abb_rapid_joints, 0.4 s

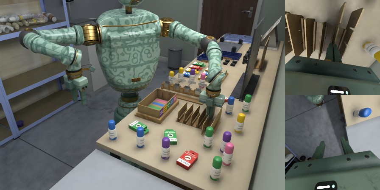R joints 121 72 -119 114 -115 99 -111, 410 -369 187, 0 1 -100, 86 52 0, 51. L joints 86 29 -97 62 114 -90 8, 588 232 59, 0 0 -100, 80 60 0, 2. Torso joints 354. Base. Camera 1355 -420 697, -82 31 -48, 37 93 -2
T_ROB_R: MoveAbsJ [121.4,72.4,-119.3,114.4,-114.9,98.5,-111.4], vmax, fine, tool0;
T_ROB_R: g_MoveTo 50.5;
T_ROB_L: MoveAbsJ [86.2,28.7,-96.9,62.3,114.2,-90.2,8.2], vmax, fine, tool0;
T_ROB_L: g_MoveTo 2.0;
Set_torso [353.8];
Set_base [0.0,0.0,0.0];

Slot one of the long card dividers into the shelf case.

T_ROB_L: MoveAbsJ [86.8,28.9,-96.8,62.6,114.9,-91.0,8.6], vmax, fine, tool0;
T_ROB_L: g_MoveTo 0.0;
